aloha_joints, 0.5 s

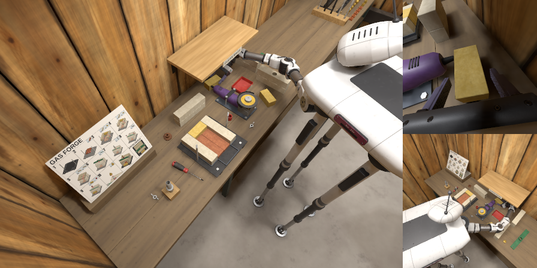R joints 29 77 -92 58 -46 69 -85, 857 186 44, -14 80 -59, 98 18 0, 80. Torso joints 655. Base. Camera -152 871 1252, 47 -26 -85, -50 -86 -1
[0.505, 1.345, -1.601, 1.011, -0.797, 1.210, -1.482, 0.72, 0.655, 0.000, 0.000, 0.000]

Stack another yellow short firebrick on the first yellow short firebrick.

[0.493, 1.333, -1.604, 1.011, -0.803, 1.195, -1.482, 0.39, 0.655, 0.000, 0.000, 0.000]
